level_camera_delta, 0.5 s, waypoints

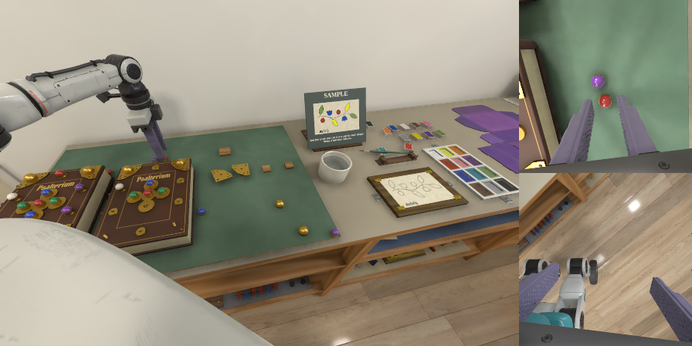R 385 182 -7, 0 100 0, 80 0 -60, 128. L -334 430 520, 0 100 0, -20 0 98, 34. Base. Head 27 46. Camera 476, 0 72 69, 100 0 0

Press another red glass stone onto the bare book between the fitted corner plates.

R500500500 L500523500501500500500 B500500500
